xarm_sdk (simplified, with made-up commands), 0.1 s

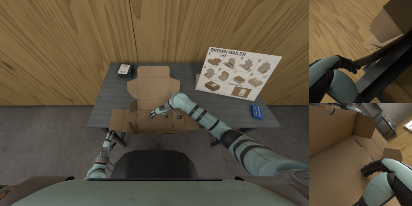R 396 -29 813, 1 3 -100, -2 100 3, 81, tips 13 -9 103, 18 89 104, 3 90 106. L 273 247 782, 79 -12 -60, -60 3 -80, 81, tips 12 11 103, 18 -89 104, 4 -89 105. Base. Head 0 53. Camera 95 0 1425, 56 0 -83, 0 -100 0
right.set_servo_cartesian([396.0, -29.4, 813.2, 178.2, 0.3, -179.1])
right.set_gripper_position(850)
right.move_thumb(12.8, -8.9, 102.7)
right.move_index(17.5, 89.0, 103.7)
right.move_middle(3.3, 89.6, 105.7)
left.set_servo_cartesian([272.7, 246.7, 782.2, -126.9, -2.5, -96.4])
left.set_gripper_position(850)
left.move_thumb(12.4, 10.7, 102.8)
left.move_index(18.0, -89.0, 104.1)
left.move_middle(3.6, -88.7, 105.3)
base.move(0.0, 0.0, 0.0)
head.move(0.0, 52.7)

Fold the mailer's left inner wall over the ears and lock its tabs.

right.set_servo_cartesian([394.1, -30.8, 803.4, 179.4, -0.1, -178.9])
right.set_gripper_position(746)
right.move_thumb(12.8, -6.1, 103.2)
right.move_index(17.5, 89.6, 103.4)
right.move_middle(5.5, 83.5, 107.8)
left.set_servo_cartesian([275.3, 232.3, 813.8, -128.5, -6.8, -96.8])
left.move_thumb(12.5, 10.8, 102.8)
left.move_index(18.4, -89.5, 104.0)
left.move_middle(3.6, -89.4, 105.1)
base.move(0.1, 0.1, 0.0)
